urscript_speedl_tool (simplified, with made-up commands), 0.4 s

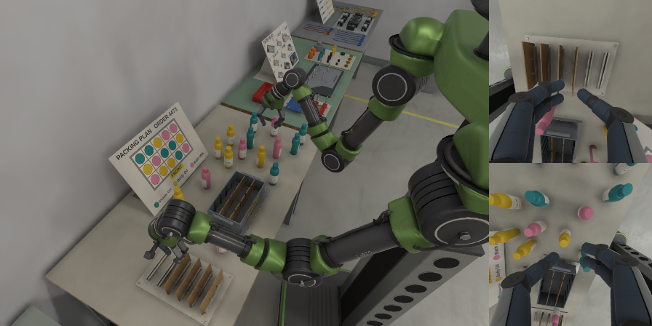R 145 770 1002, 0 100 0, 99 0 -11, 34, tips 0 -26 145, 12 25 147, -12 25 147. L -183 840 423, 8 100 -4, -89 9 45, 19, tips 0 19 145, 12 -17 147, -12 -17 147. Base. Camera 1018, 3 71 70, 100 -4 0

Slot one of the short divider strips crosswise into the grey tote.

right: speedl(in_tool([-0.003, 0.000, -0.001, 0.00, 0.00, 0.00]), a=5)
right: rq_move(186)
right: set_thumb([0.000, 0.000, 0.000])
right: set_index([0.000, 0.000, 0.000])
right: set_middle([0.000, 0.000, 0.000])
left: speedl(in_tool([0.004, 0.005, 0.081, 0.00, 0.00, 0.00]), a=5)
left: rq_move(216)
left: set_thumb([0.000, 0.000, 0.000])
left: set_index([0.000, 0.000, 0.000])
left: set_middle([0.000, 0.000, 0.000])
set_base([0.000, 0.000, 0.000])
